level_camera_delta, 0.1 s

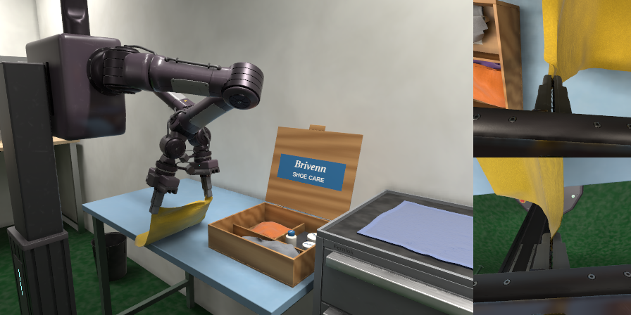R -260 380 996, -30 95 -9, 68 15 -72, 2. L -105 383 1164, 14 98 -13, -71 19 68, 2. Base. Camera 523, 0 21 98, 100 0 0

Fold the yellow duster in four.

R499501501500500500499 L499501501499500499498 B500500500
